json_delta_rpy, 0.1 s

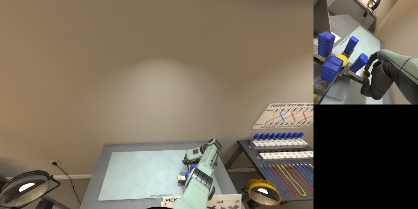R 570 -227 110, 0 1 -100, 3 100 1, 13, tips 17 34 128, 29 79 131, 8 53 89, -13 50 79. Base. Camera 117 5 1010, 80 5 -60, 7 -100 0

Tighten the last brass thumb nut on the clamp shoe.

{"arm": {"grip": 0.06, "thumb": {"thumb_x": -1.8, "thumb_y": 1.0, "thumb_z": 0.0}, "index": {"index_x": 1.6, "index_y": -1.2, "index_z": 0.1}}}
